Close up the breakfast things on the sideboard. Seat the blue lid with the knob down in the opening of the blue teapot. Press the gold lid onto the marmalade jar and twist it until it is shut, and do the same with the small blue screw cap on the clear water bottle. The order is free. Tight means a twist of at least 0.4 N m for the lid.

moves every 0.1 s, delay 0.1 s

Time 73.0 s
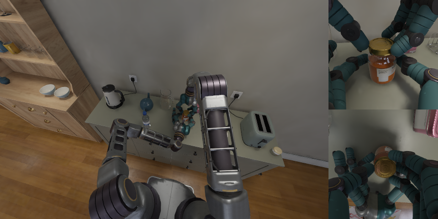C552 R551735432500600501599501490054t500464730i537524731m500545736r463527732e546583339 L554750428534515593594501466063t500544731i537375732m500453735r463375732e424689358

hold
R501500498t500517494i500501500
hold
Rt500511497m500486497r500498499 Lt500486496m500525494
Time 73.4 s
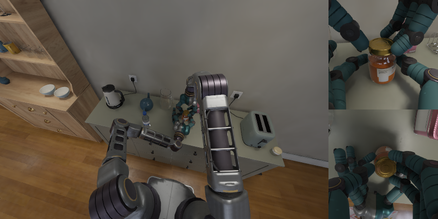C552 R551735432500600501600500491055t500463731i537525731m500547736r463528732e546582339 L554750428533516593594501466066t500545731i537375732m500452735r463375732e425689358

Rt500502500i500499500m500498500r500499500 Lt500498499m500504499
Rt500499500i500501500m500501500r500501500 Lt500501500m500499500
Rt500499500m500501500r500502500 Lt500501500m500499500
Rt500499499i500503500m500502500r500503500 Lt500502500m500499500
Rt500498500i500503500m500502500r500503500 Lt500502500m500498500
Rt500492500i500513501m500506499r500513501 Lt500510500i500487494m500493500r500487494
Rt500483501i500521503m500509499r500519502 Lt500514500i500478488m500489499r500475486
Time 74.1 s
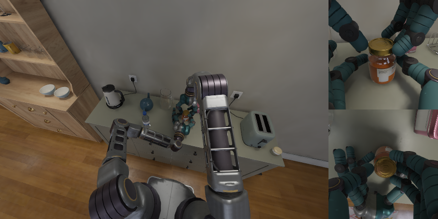C552 R551736432500600501600501491060t500461730i537528731m500549736r463531732e546583339 L554750428533516593594501467070t500548731i537375732m500449735r463375732e425689358

Rt500484501i500520503m500506499 L500499499t500511501i500474484m500493500r500474485
Rt500491501i500513502m500501499 Li500479486m500498500r500479486
Ri500506501m500497500r500504501 Li500482487m500502500r500484488
Rm500495499 Li500487490r500489491
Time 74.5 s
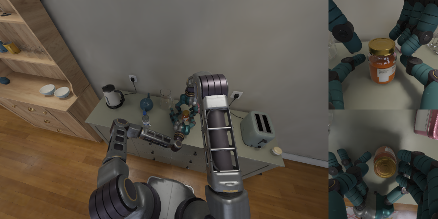C552 R551736432500600501600501491081t500446731i537549734m500555735r463549734e546583339 L554750428533516593594501467090t500559732i537347715m500442735r463346715e425689358

Lr500493494
Ri500501500r500501500
Rm500499500 Li500498498
Lr500499499
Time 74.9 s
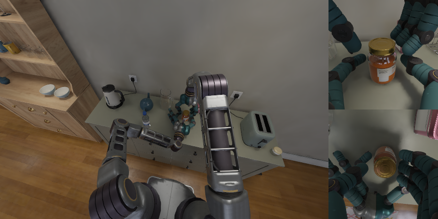C552 R551736432500600501600501491076t500446732i537550735m500551734r463551735e546583339 L554750428533516593594501467089t500560732i537336707m500443735r463336707e425689358

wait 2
R501496498 L500498496
R501490498 L498497490
R501480498 L495495482
R502470498 L491494472
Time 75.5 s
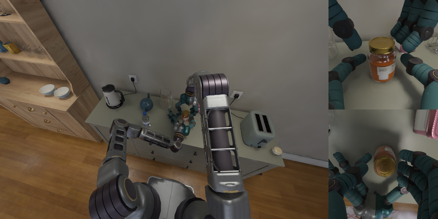C552 R551732431500600501600501491076t500446732i537550735m500551734r463551735e546580338 L553750424533516593594501467089t500560732i537336706m500443735r463336707e423690357

R504461498 L488493464
R508454497499500500500 L485491456
R511450496 L484488452
R512448496 L485482452
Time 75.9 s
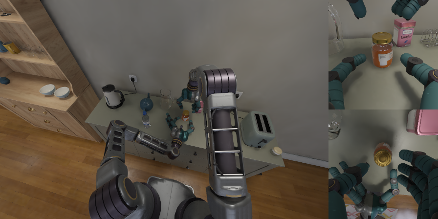C552 R554714431500600502600501491076t500446732i537550735m500551734r463551735e548570332 L546746406534516593594501466089t500560732i537336706m500443735r463336707e418691355

R511451496 L487478457
R510458496 L489478464
R508468497 L491482472
R506478498 L494487481
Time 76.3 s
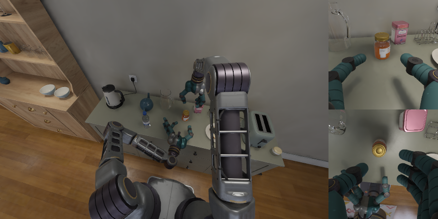C552 R558696430499600502600501491076t500446732i537550735m500551734r463551735e550562327 L541738391534517593594501466089t500560732i537336706m500443735r463336707e415691354

R504486499 L497492489
R502493499 L500496495
hold
hold
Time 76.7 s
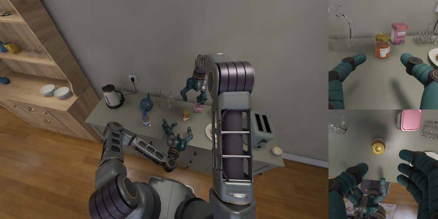C552 R559693430500600501600501491076t500446732i537550735m500551734r463551735e551561326 L540736388533516593594501467089t500560732i537336706m500443735r463336707e415692353

hold
hold
hold
hold
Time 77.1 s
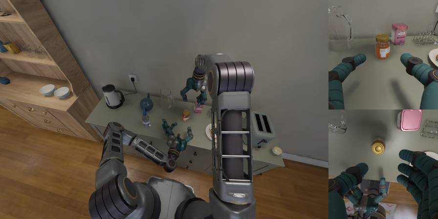C552 R559693430500600501600500491076t500446732i537550735m500551734r463551735e551561326 L540736388533516593594501467089t500560732i537336706m500443735r463336707e415692353

hold
hold
hold
hold
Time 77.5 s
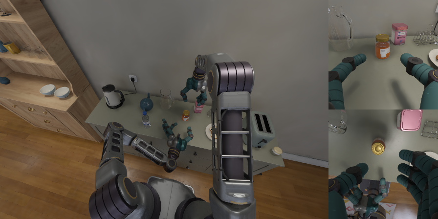C552 R559693430500600501600500491076t500446732i537550735m500551734r463551735e551561326 L540736388533516593594501467089t500560732i537336706m500443735r463336707e415692353

hold
hold
hold
R501498498
done
